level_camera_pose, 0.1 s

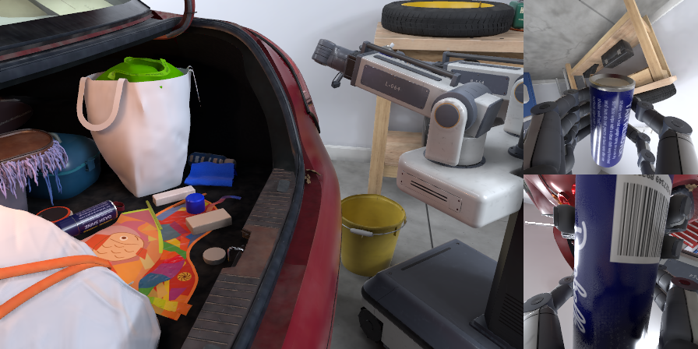R 352 281 1482, -78 -30 -56, 39 46 -80, 74, tips 0 -47 146, 12 45 147, -12 44 147. L 350 348 1508, 68 43 60, -49 -35 80, 49, tips 0 33 145, 12 -33 146, -12 -33 146. Camera 1193, -1 43 90, 100 2 0
R588570620422470444539546420074t500500500i500500500m500500500 L588587627568543560451465580049t500500500i500500500m500500500

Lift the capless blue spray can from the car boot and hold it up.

R590572622424467444541544420066t500504500i500497500m500497500 L588587627568542560451465580034t500473491i500524494m500524494
